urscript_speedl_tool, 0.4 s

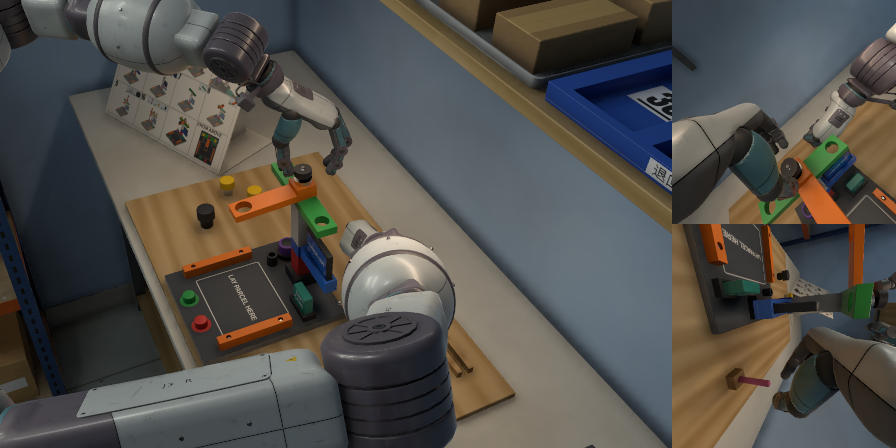R 126 929 1007, 54 65 54, -70 -1 71, 13, tips 22 34 154, 23 81 154, 8 54 93. L -22 761 1048, 0 100 0, -98 0 -20, 53, tips 22 -20 153, 30 -93 154, 6 -93 155. Base. Camera 1057, 2 65 76, 100 -3 0

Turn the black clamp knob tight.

speedl(in_tool([0.000, 0.000, 0.000, 0.00, 0.00, 0.00]), a=5) # right
rq_move(227) # right
set_thumb([0.000, 0.000, 0.000]) # right
set_index([0.000, 0.000, 0.000]) # right
set_middle([0.000, 0.000, 0.000]) # right
speedl(in_tool([0.002, -0.093, 0.002, -0.01, 0.00, 0.00]), a=5) # left
rq_move(152) # left
set_thumb([0.002, -0.007, 0.001]) # left
set_index([0.000, 0.000, 0.000]) # left
set_middle([0.000, 0.000, 0.000]) # left
set_base([0.000, 0.000, 0.000])
